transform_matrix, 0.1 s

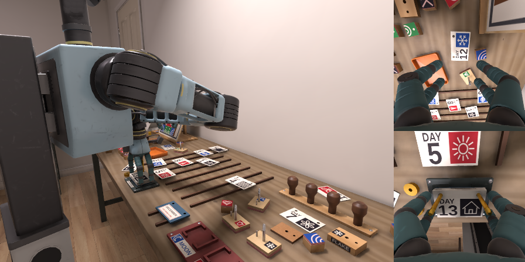R 220 61 35, 0 0 -100, -21 -98 0, 95, tips 19 -55 131, 19 56 131, -19 56 131, -19 -55 131. L 538 331 124, 0 0 -100, 95 -30 0, 56, tips 19 36 131, 19 -36 131, -19 -36 131, -19 36 131. Base. Camera -154 -646 357, 66 72 -22, 73 -68 -4
right matrix: 0.977 -0.211 -0.001 0.220 -0.211 -0.977 0.001 0.061 -0.001 -0.001 -1.000 0.035; gripper: 0.095; thumb: 0.019 -0.055 0.131; index: 0.019 0.056 0.131; middle: -0.019 0.056 0.131; ring: -0.019 -0.055 0.131
left matrix: 0.299 0.954 0.003 0.538 0.954 -0.299 -0.001 0.331 0.000 0.004 -1.000 0.124; gripper: 0.056; thumb: 0.019 0.036 0.131; index: 0.019 -0.036 0.131; middle: -0.019 -0.036 0.131; ring: -0.019 0.036 0.131
base: 0.000 0.000 0.000

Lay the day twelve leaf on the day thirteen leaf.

right matrix: 0.978 -0.207 -0.002 0.221 -0.207 -0.978 0.001 0.058 -0.002 -0.001 -1.000 0.074
left matrix: 0.299 0.954 0.003 0.541 0.954 -0.299 -0.001 0.339 0.000 0.003 -1.000 0.096; gripper: 0.057; thumb: 0.019 0.037 0.131; ring: -0.019 0.037 0.131
base: 0.000 0.000 0.001
